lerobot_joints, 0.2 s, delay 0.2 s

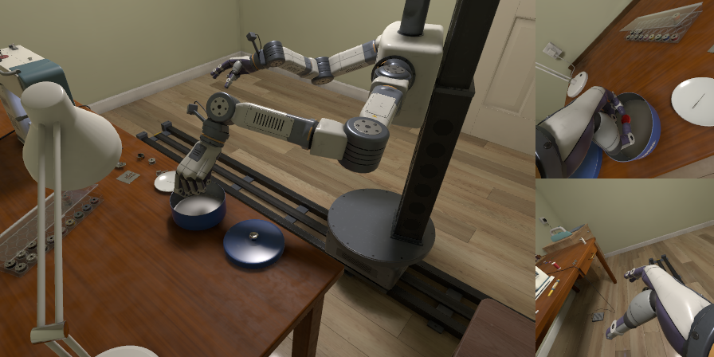R joints 61 1 -56 90 3 -82 119, 672 109 93, 53 63 -57, 77 -64 0, 96, tips 15 -12 123, 24 105 124, 6 106 125, -10 40 66, -21 39 60. L joints 93 90 -87 90 -125 83 -110, 456 679 52, 0 0 -100, -34 -94 0, 8, tips 18 -30 107, 18 -62 108, 6 -45 65, -10 -41 58, -22 -42 52. Torso joints 458. Base. Camera 29 1284 646, 29 -74 -61, -93 -36 0
{"right_j1.pos": 60.5, "right_j2.pos": 1.4, "right_j3.pos": -56.0, "right_j4.pos": 89.7, "right_j5.pos": 2.8, "right_j6.pos": -81.9, "right_j7.pos": 119.4, "right_grip.pos": 100, "right_thumb_x.pos": 15.1, "right_thumb_y.pos": -12.3, "right_thumb_z.pos": 123.0, "right_index_x.pos": 23.9, "right_index_y.pos": 105.4, "right_index_z.pos": 124.3, "right_middle_x.pos": 6.1, "right_middle_y.pos": 106.3, "right_middle_z.pos": 125.3, "right_ring_x.pos": -10.2, "right_ring_y.pos": 39.8, "right_ring_z.pos": 66.2, "right_little_x.pos": -21.5, "right_little_y.pos": 39.1, "right_little_z.pos": 59.6, "left_j1.pos": 93.1, "left_j2.pos": 90.2, "left_j3.pos": -86.6, "left_j4.pos": 90.1, "left_j5.pos": -124.7, "left_j6.pos": 83.5, "left_j7.pos": -110.3, "left_grip.pos": 9, "left_thumb_x.pos": 17.7, "left_thumb_y.pos": -29.9, "left_thumb_z.pos": 107.0, "left_index_x.pos": 18.2, "left_index_y.pos": -61.7, "left_index_z.pos": 108.4, "left_middle_x.pos": 6.1, "left_middle_y.pos": -44.6, "left_middle_z.pos": 64.5, "left_ring_x.pos": -10.3, "left_ring_y.pos": -41.4, "left_ring_z.pos": 57.6, "left_little_x.pos": -21.8, "left_little_y.pos": -41.6, "left_little_z.pos": 52.1, "t1.pos": 458.2, "forward.pos": 0.0, "left.pos": 0.0, "turn_left.pos": 0.0}

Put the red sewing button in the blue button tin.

{"right_j1.pos": 60.5, "right_j2.pos": 1.4, "right_j3.pos": -56.0, "right_j4.pos": 89.7, "right_j5.pos": 2.8, "right_j6.pos": -81.9, "right_j7.pos": 119.4, "right_grip.pos": 100, "right_thumb_x.pos": 14.9, "right_thumb_y.pos": -12.0, "right_thumb_z.pos": 123.1, "right_index_x.pos": 23.1, "right_index_y.pos": 105.6, "right_index_z.pos": 124.2, "right_middle_x.pos": 6.1, "right_middle_y.pos": 106.3, "right_middle_z.pos": 125.3, "right_ring_x.pos": -10.3, "right_ring_y.pos": 40.2, "right_ring_z.pos": 66.0, "right_little_x.pos": -20.6, "right_little_y.pos": 39.2, "right_little_z.pos": 59.5, "left_j1.pos": 89.1, "left_j2.pos": 90.5, "left_j3.pos": -89.1, "left_j4.pos": 90.3, "left_j5.pos": -125.3, "left_j6.pos": 78.1, "left_j7.pos": -106.5, "left_grip.pos": 0, "left_thumb_x.pos": 17.3, "left_thumb_y.pos": -31.8, "left_thumb_z.pos": 104.9, "left_index_x.pos": 19.1, "left_index_y.pos": -56.0, "left_index_z.pos": 105.9, "left_middle_x.pos": 6.1, "left_middle_y.pos": -44.6, "left_middle_z.pos": 64.5, "left_ring_x.pos": -10.5, "left_ring_y.pos": -41.6, "left_ring_z.pos": 57.5, "left_little_x.pos": -21.5, "left_little_y.pos": -41.6, "left_little_z.pos": 51.9, "t1.pos": 458.2, "forward.pos": 0.0, "left.pos": -0.1, "turn_left.pos": 0.0}
